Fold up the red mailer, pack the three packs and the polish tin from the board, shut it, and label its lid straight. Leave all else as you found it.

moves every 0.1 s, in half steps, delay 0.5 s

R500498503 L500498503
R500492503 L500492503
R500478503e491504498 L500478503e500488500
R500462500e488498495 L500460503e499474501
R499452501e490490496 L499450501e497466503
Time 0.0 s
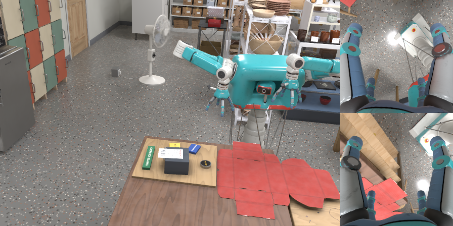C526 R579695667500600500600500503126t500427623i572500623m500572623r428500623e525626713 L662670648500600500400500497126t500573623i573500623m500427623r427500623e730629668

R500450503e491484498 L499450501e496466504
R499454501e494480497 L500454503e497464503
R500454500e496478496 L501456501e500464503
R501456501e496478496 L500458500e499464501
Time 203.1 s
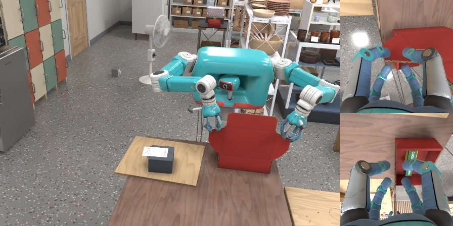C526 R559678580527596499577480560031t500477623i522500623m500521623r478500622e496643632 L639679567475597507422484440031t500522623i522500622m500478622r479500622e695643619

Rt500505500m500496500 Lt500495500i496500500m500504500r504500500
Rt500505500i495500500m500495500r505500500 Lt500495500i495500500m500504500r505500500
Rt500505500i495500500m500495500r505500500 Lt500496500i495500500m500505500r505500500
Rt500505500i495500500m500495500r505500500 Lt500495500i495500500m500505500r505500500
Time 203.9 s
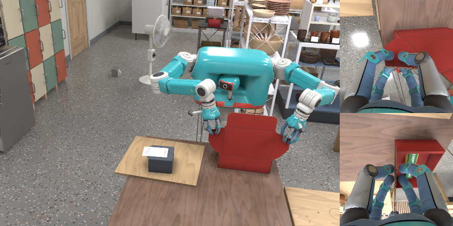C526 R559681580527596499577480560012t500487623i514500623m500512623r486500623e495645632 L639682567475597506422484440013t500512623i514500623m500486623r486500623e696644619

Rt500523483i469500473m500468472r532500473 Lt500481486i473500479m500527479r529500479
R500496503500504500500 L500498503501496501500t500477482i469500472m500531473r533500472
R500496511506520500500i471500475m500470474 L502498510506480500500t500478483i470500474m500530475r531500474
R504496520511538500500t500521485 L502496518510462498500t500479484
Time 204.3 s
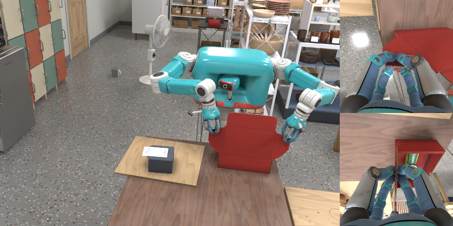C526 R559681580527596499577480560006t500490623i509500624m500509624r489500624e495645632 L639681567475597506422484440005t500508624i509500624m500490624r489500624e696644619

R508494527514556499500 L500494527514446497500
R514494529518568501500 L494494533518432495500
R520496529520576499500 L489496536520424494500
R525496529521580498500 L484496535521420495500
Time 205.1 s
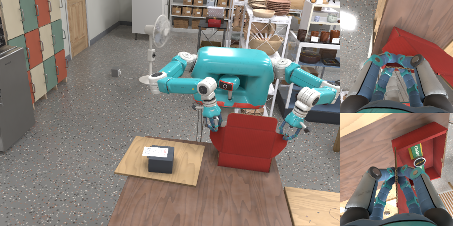C526 R561681586526597499595474515001t500493622i507500622m500507622r492500622e494646633 L639682573475597506458495409001t500506622i507500622m500492622r492500623e699645621

R538500503522576496500 L467502516520426496500
R534500499520564496500 L469502510518434498500
R527500497514548497500 L476502505515452498500
R517500499508528497500t500516489i476500482m500475481r524500482 L485502502510472501500t500484490i476500482m500525482r525500482
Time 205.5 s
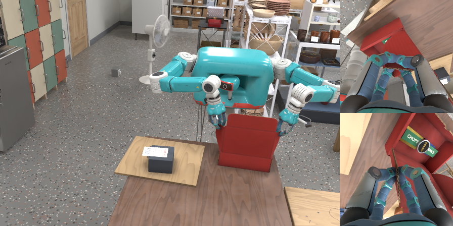C526 R567680590526597498585476453001t500493622i507500622m500507623r492500622e495645632 L634681579475597506518510402001t500506622i508500622m500491623r492500623e701644622

R500500503498490496500t500506497i491500495m500490495r509500495 L501502501499510504500t500494497i491500495m500510495r509500495
R485498505489454498500t500499500i501500500m500501500r499500500 L517500499490546507500t500501500i501500500m500499500r499500500
R475494504483436498500t500498500i502500500m500502500r498500500 L525496496486564506500t500502500i502500500m500498500r498500500
R472484501483432498500t500497500i503500500m500503500r497500500 L527488492485568505500t500503500i504500500m500497499r497500500
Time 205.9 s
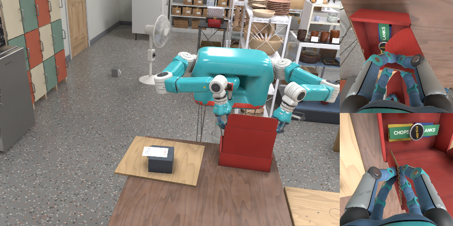C526 R574680590525597498549486414002t500493622i508500623m500508623r491500622e500644630 L628681581476597506565520426002t500506622i508500622m500491623r492500623e698643620

R476464500487446499500t500496500i503500499m500504500r496500500 L521466492487554505500t500504500i504500500m500496500r497500500
R489444500490468499500t500496500i504500499m500505500r496500500 L513448504492532503500t500504500i505500500m500497499r497500499
R519426506493494499500t500487500i512500500m500512500r488500500 L500460544495512493500t500513500i512500500m500490500r489500500
R546418507496514499500e532448489 L488488581498496482500t500515500i514500500m500487500r486500500
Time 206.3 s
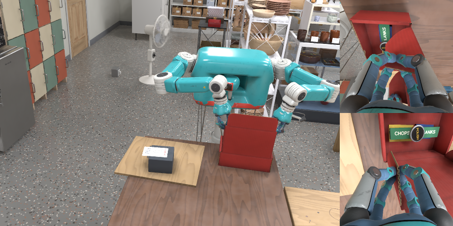C526 R572680591526597498561483422005t500491622i510500623m500509623r490500622e500645630 L629681581475597506553519417005t500508622i509500623m500489624r490500623e698643620

R561416496497524497500t500492501r492500501 L485528587498484476500
R564420480497526494500 L489566574499476475500
R566428463498528493500 L495592553499468480500t500502501
R566438449498528493500 L501602531497464486500r499500500
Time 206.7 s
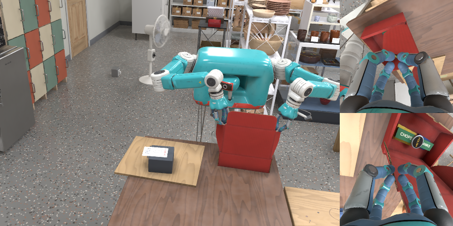C526 R569672591527596498582476448015t500486623i513500622m500514623r486500622e497642631 L633674581476597507522512403014t500513622i514500623m500486623r486500623e700641621

R562460435498528490500 L509606508497464489500
R551480430498524490500 L512598492497468492500
R526494454500514494500 L509558490498482496500
R508498486 L503518497
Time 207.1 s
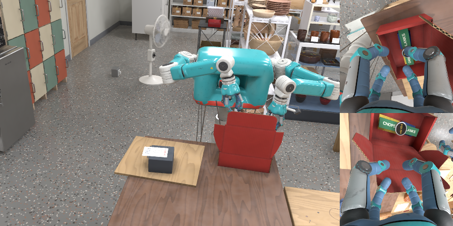C526 R582654588529595491571472436034t500476623i523500623m500523623r477500623e507631628 L631683598493600503537506407039t500527622i526500623m500474623r474500623e701640622

R500496503499502499500 L500498503
L500496503
hold
hold
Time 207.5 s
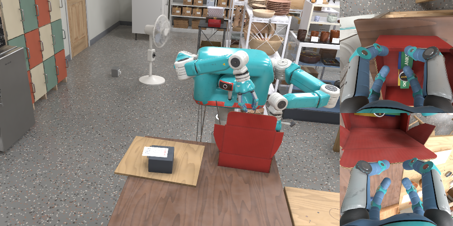C526 R594647574532593486556469423035t500476624i523500623m500524623r477500623e525624626 L633705599500600500559500419041t500527623i526500623m500473623r473500623e701650622

R499498501
R499508510500502500500 L503506506500502500500t500497499i498500500m500503499r503500499
R501530523499506501500 L507524510499506501500t500493498i493500498m500509497r508500497
R502544524499508501500t500504499i497500499m500496499r504500499 L509538511499508501500t500497500i498500500m500502500r502500500
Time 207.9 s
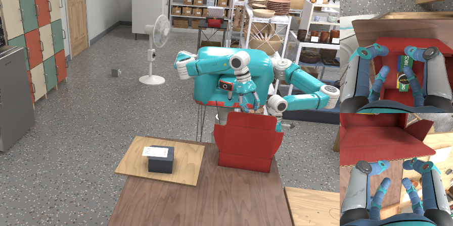C526 R595647573533593485555468423035t500476624i523500623m500524623r477500623e527624627 L633706599500600500559500419041t500527623i526500623m500473623r473500623e701652623

R502544513t500507497i491500497m500491497r509500497 L505540507t500493498i490500497m500510497r510500497
R502534504t500503499i497500499m500497499r504500499 L501530501t500499501i500500501m500500501r500500502
R501520501t500507497i491500496m500491496r510500496 L499516501t500497499i496500499m500504499r504500499
R500508503t500502502i499500502m500499502r502500502 L500506503t500491496i488500495m500512495r511500495
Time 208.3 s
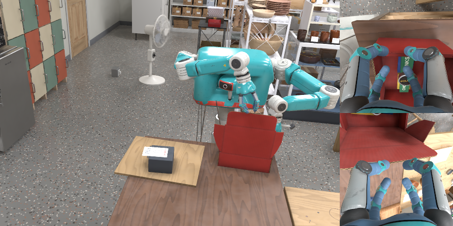C526 R595649574533593484554468422035t500476624i523500623m500524623r477500623e526624626 L634708599500600500558500419037t500525623i526500623m500475623r475500623e701652623

Rt500501502r501500502 Lt500497501i498500501m500502501r503500501
Rt500501502i500500503m500500503r500500503 Li501500503m500500503
Rt500504501i497500501m500496501r504500501 Lt500499500i496500499m500504499r503500499
Rt500505500i495500500m500494500r505500500 Lt500486492i479500488m500521488r520500488
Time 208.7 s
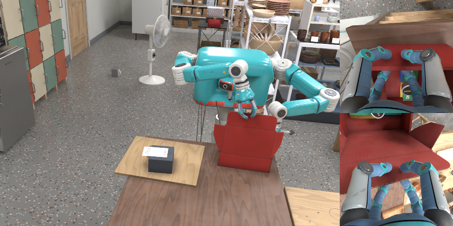C526 R595658576532593483552468421024t500481622i518500621m500518622r482500622e522630626 L634716600499600500556500417026t500520622i520500622m500481622r480500622e702656624

Rt500506499i494500499m500494499r506500499 Lt500478485i469500478m500531477r530500478
Rt500506499i494500499m500494499r506500499 Lt500480488i472500480m500528480r527500481
Rt500505500i495500500m500494500r506500500 Lt500482489
Rt500499500i495500500m500499500r501500500
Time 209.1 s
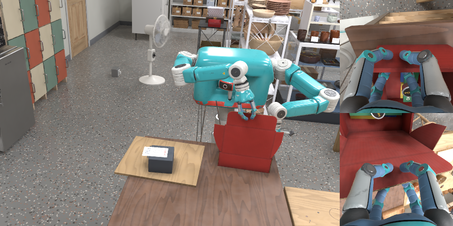C526 R595659577532593483552468421019t500484623i517500623m500516624r485500624e522631626 L634716600499600500556500417019t500517623i517500623m500484623r484500622e702657624

Rt500502499i498500499m500496498r504500498
Rt500512493i485500490m500483489r517500489
Rt500521487i475500481m500472480r528500479
Rt500524483i470500474m500468473r532500472
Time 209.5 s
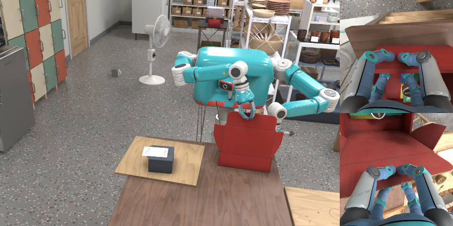C526 R595659577532593483552468421008t500490623i510500623m500511624r490500624e522631626 L635716600500600500556500417011t500512621i513500621m500488621r488500620e702657624

Rr531500473 L500498503
R500496508496500502500t500521484e494492500
R502498518487500502500m500470475r531500474
R504500528478500504500
R506506535472500507500
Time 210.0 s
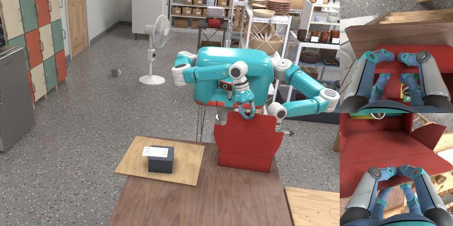C526 R595659577532593483552468421002t500492623i508500622m500508623r493500623e522631626 L634716600499600500556500417011t500512621i513500621m500488621r488500620e702657624

R507510539466500507500
R507518542465500509500
R506526541465500509500
R506534535465502509500
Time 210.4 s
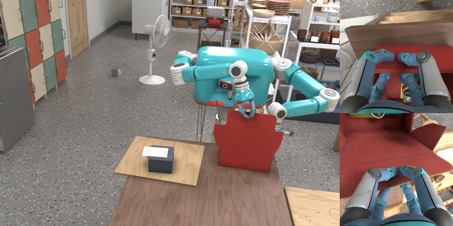C526 R596659579531592477552464423001t500493622i508500622m500508622r493500622e520631626 L634716600499600500556500417011t500512621i513500621m500488621r488500620e702657624

R504544528465502509500
R502554521466502510500
R502562515468502511500
R500568511471502511500e518526495
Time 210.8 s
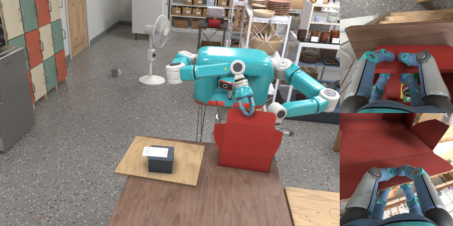C526 R597661587527585455555448435001t500493622i508500622m500508622r493500622e514630627 L634717600499600500556500417011t500513621i513500621m500488621r488500620e702657624

R499570504473502508500 L500498500501500499500
R496568499479502508500
R496564496486502506500
R495560493492504503500
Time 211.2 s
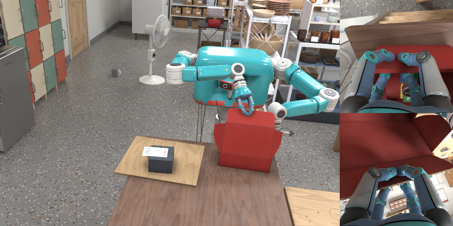C526 R599664593523569431557433452001t500493622i508500622m500507622r492500622e514631627 L634716600499600499556500417011t500513621i513500621m500488621r488500621e702657624

R494546492t500520486i470500477m500475479r529500479 Lt500491495i484500491m500515491r515500492
R494526492521502498500t500504494i488500489m500493492r511500492 Lt500499500i499500500m500501500r501500500
R494508492534502496500t500497498i500500496m500505499r498500499 L501492501t500501500i501500500m500499500r499500500
R494492497534504496500t500484500i515500499m500520502r483500502 L501478501t500502500i503500500m500497500r497500500
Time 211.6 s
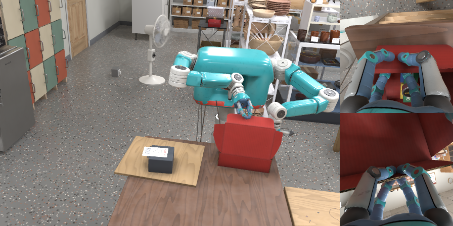C526 R599671595520549415562427472002t500490623i511500624m500506622r491500622e518634626 L634716600500600500556500417011t500513621i513500621m500488621r488500621e702657624

R499474513527504495500t500490502i508500500m500515503r490500503e493478502 L500460500t500503499i504500499m500497499r497500499
R506460532520502494500t500486501i515500500m500518502r480500503e501470501 L500440500t500509500i509500500m500491500r492500500e501486499
R489450542518498501500t500494501i507500501m500508501r487500502 L523438502499504501500t500509501i508500501m500491501r491500501e523466508
R452448537520492510500t500488500i513500500m500513500r481500499 L562456503499510504500t500516502i515500502m500484502r484500502
